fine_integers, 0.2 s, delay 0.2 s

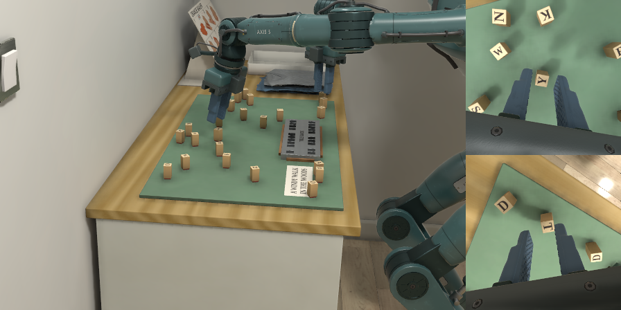R 388 -222 67, 0 1 -100, -69 72 0, 27. L 638 84 71, 21 -10 -97, -45 -89 0, 27. Base. Camera 434 1583 562, 10 -93 -36, -99 -12 2
38848,-22224,6729,-11698,29084,106,2670,63823,8354,7055,29842,-7155,3556,2670,0,0,0

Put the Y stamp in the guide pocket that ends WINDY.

38844,-22218,6745,-11663,29097,99,2670,63754,8389,5924,29843,-7133,3621,2670,-3,-2,2
